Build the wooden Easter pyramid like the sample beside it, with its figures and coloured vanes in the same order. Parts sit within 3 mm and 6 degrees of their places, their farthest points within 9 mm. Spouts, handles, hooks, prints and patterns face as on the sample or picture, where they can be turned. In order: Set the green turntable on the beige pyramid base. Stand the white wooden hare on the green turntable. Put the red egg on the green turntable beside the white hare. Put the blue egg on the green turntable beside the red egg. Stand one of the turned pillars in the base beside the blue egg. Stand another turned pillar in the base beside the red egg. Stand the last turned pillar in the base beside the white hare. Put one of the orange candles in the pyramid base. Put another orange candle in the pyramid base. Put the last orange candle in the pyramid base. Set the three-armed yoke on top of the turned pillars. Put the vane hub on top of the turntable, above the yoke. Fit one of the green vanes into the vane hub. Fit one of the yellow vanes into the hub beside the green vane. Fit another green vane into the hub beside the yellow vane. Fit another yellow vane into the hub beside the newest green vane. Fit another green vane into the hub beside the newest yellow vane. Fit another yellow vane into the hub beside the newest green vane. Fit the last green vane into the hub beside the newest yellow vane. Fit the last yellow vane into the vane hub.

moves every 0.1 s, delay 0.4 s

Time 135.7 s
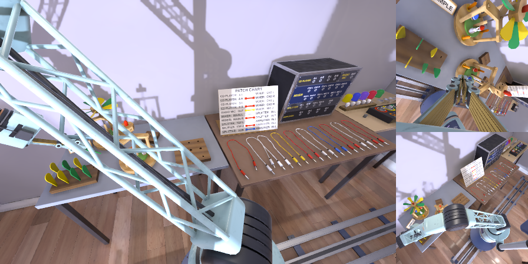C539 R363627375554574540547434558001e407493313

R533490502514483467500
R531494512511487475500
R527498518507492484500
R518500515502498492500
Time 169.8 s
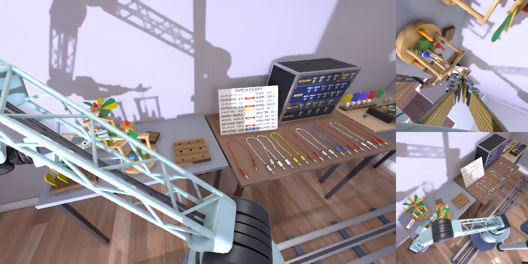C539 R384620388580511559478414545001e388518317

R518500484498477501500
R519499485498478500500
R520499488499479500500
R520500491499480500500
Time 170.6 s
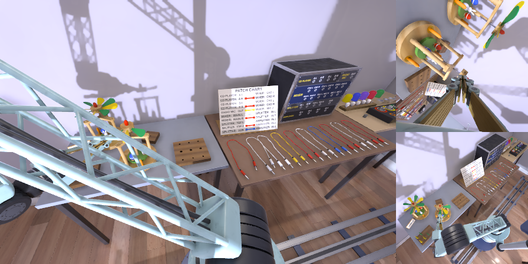C539 R396620378534510593457414525001e400497294

R501500500500501500500
hold
hold
hold
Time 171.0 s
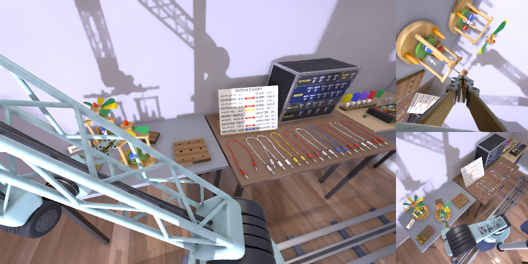C539 R402620375514512598453414517001e403493291

R501500500
R501501500501500500500
hold
R500501500501500499510
R500500500500500500504
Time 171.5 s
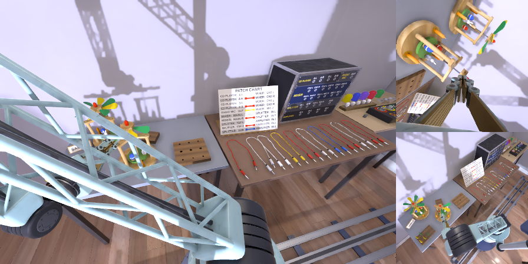C539 R402620375515511598453414517001e403493291

hold
hold
hold
hold
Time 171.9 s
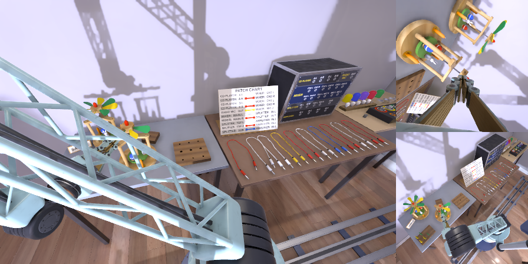C539 R403621375515510598452414516007e401495291

hold
hold
hold
hold
hold
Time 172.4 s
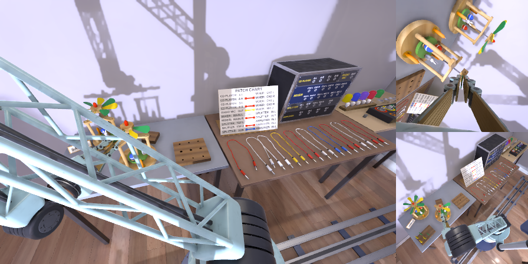C539 R403621375515510598453413516010e402494291

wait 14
R500499498500500500520
R499499493
R498498483
R495498472499501500500
R488501461497504503500
R481506457494508508500
R472513463489515516500
R466516475484522523500
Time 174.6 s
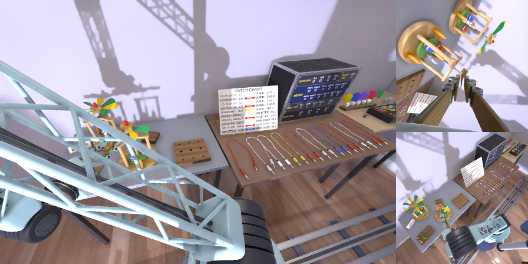C539 R402620371515510598453413516029e402493285

R460517487480525527500
R457517496479524528500
R457516504479524529500
R457516508479524529500
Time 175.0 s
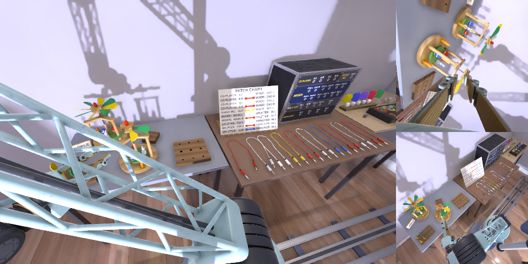C539 R393623355527524593470410531030e406489277

R456515511479524528500
R455514511480524528500
R455514512480524529500
R454514512480524529500
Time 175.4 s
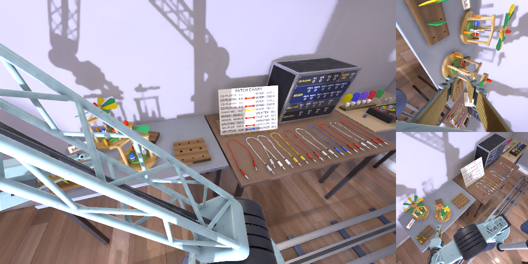C539 R376630353541560569521420557030e412484291

R453515512480525529500
R451517510481525529500
R451516508485521524500
R453515507488516519500
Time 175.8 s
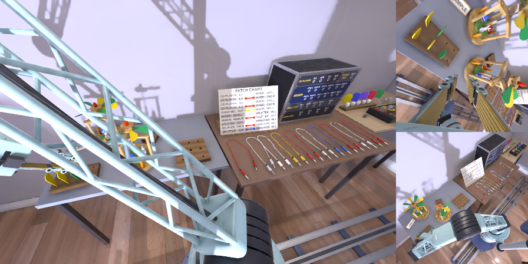C539 R358636357533588535566453558030e417483308

R464513504493508512500
R480508503497503507500
R492503500
hold
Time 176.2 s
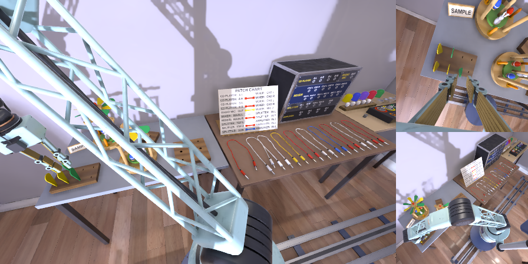C539 R338643359509599506592490538030e417487321

hold
hold
hold
R500500500
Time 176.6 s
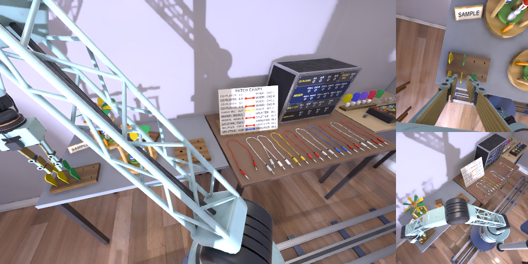C539 R331646360502600501594498534030e416489323

hold
hold
R500504500500500500486
R499510500500500499500
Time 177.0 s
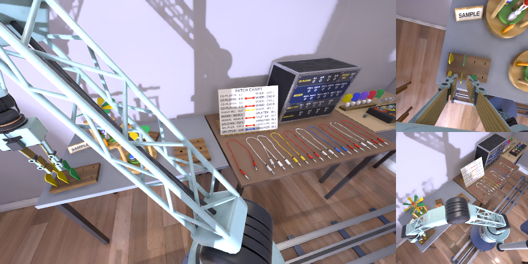C539 R331646360501600501594499534030e416488323

R499519500500501499500
R499525500500501499500
R500522500500501499500
R500514500500501500484
R500506499
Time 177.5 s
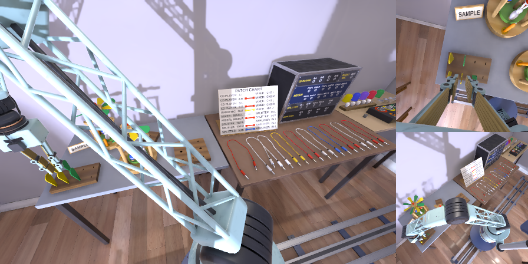C539 R331650360502600501594498533016e414491324

R500503500500500500500
hold
hold
hold
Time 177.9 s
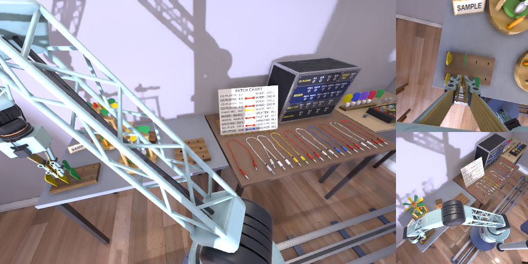C539 R331656360502600501595498532002e411494325

R500499500
R500495499
R499482498
R499467497501499499500
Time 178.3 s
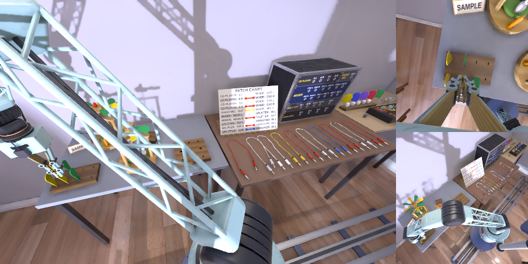C539 R331656360503600501595497532001e410494325

R499453492502494493500
R501447488505488485500
R505447488508484476500
R510450492510483471500
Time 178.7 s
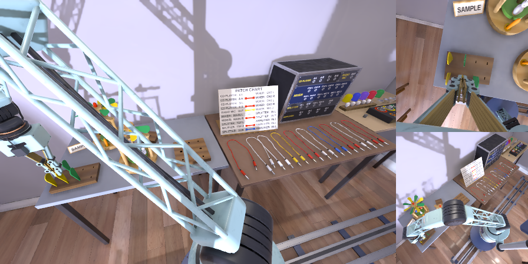C539 R331650360503600502594497533001e413491323

R520454499511483467500
R531458507512483465500
R541468516512484462500
R547481524512486460500
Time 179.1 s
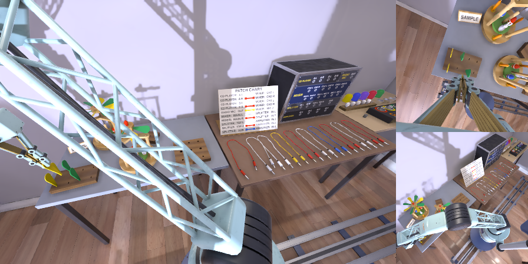C539 R333627355526596513582471550001e410491314

R548494530512488459500
R548502533512489458500
R547509534512489459500
R545513536511489462500
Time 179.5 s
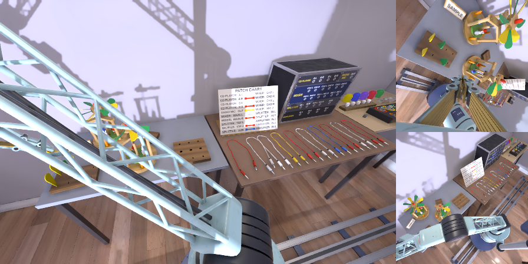C539 R348614361560571536546433558001e400499307

R541514533509492471500
R537513530505496483500
R526509520502498493500
R514504511
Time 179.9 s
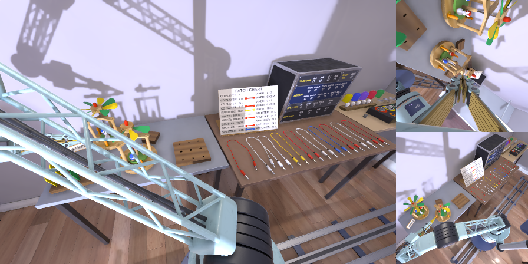C539 R368616375580526554495413549001e387517310

R504502503
hold
hold
hold
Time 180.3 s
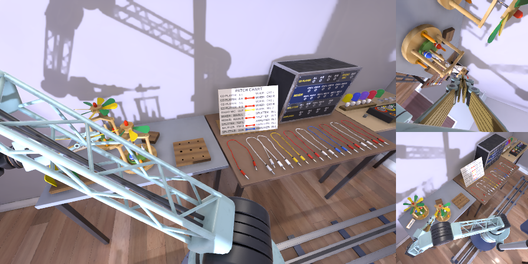C539 R379620384580509559478413544001e385522315

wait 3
R504500502
R508501503499499499500
R508501504
R505500503
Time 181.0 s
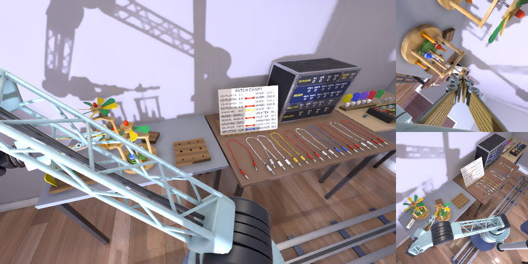C539 R379620384580510559479413544001e385521315

R504500503499500501500
R504499503499500502500
R504499503
R504500503
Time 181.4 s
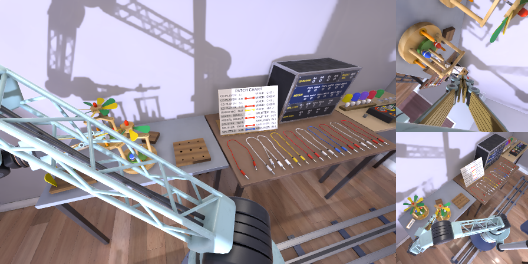C539 R382620386580510559477413545001e386520316

R504501503
R503501503
R503500502
R503500502
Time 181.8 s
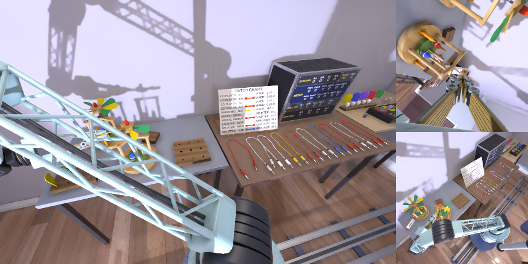C539 R383620387580512559479413545001e387518316

hold
hold
R499501500
hold
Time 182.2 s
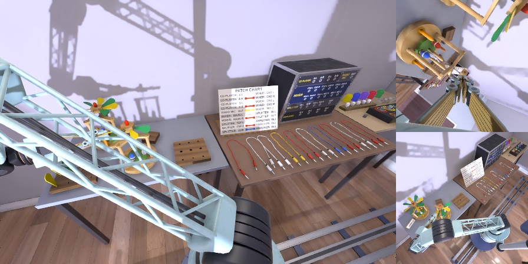C539 R385620388580511559479413545001e388518317

hold
hold
R500499499
hold
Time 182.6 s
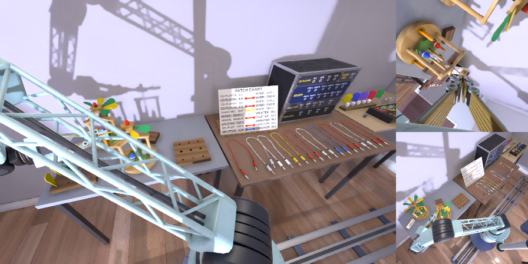C539 R384620388580511559479413545001e388518317

R501500498500498500500
R502501497500496500500
R504500495500494500500
R505500494499492500500
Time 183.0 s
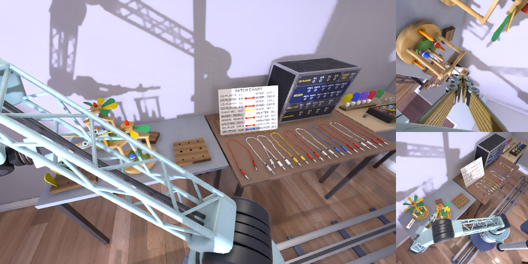C539 R384620387580512559479413545001e388518317

R507500492499490500500
R508499491499489501500
R509499491499488501500
R510500490499488501500
